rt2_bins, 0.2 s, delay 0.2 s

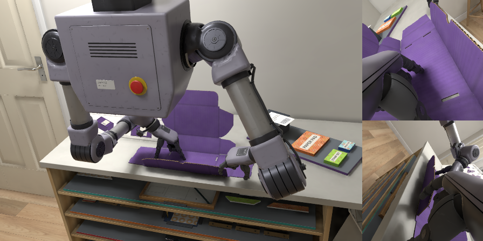R 244 -210 38, 33 20 -92, 0 98 21, 50, tips 15 2 125, 25 91 125, 5 43 74, -11 40 66, -27 37 59. L 343 74 12, -2 -1 -100, -17 99 0, 73, tips 16 13 123, 26 -106 124, 5 -44 74, -11 -40 66, -27 -37 60. Base. Camera -794 -418 829, 83 31 -47, 31 -95 -9

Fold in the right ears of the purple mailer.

0 144 134 126 126 154 133 121 128 128 128 128 128 128 128 128 128 128 128 128 128 128 128 128 128 128 128 128 128 101 128 127 128 128 128 128 128 128 128 128 128 128 128 128 128 128 128 128
